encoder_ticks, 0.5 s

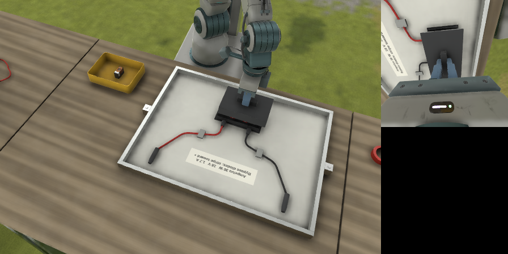R joints -42 8 -14 110 2 63 121, 422 205 84, 0 0 -100, -100 7 0, 13. Torso joints 370. Camera 1059 218 782, -56 -16 -81, -30 95 2
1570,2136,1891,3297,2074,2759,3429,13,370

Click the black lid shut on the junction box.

1583,2122,1883,3317,2069,2755,3409,0,370
